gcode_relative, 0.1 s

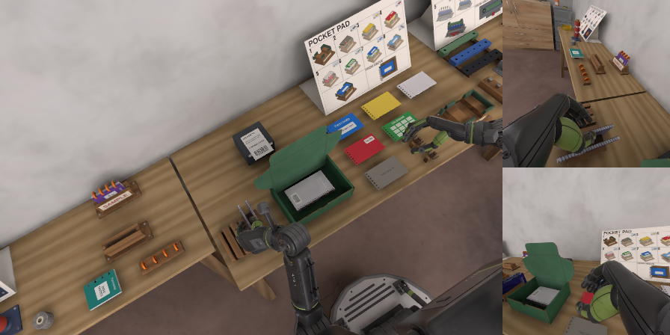R 447 -223 202, 18 74 -65, 97 0 26, 25, tips 15 27 125, 21 67 125, 4 67 125, -12 68 122, -28 69 109. L 518 304 143, 69 -16 -71, -3 -98 20, 15, tips 15 -32 124, 21 -62 126, 4 -61 125, -12 -62 121, -27 -64 109. Base. Camera 187 324 1070, 46 -12 -88, -49 -86 -15

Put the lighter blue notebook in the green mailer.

T2 G91 G1 X0.8 Y0.1 Z-3.1 A-0.1 B0.6 C0.0 S15.0
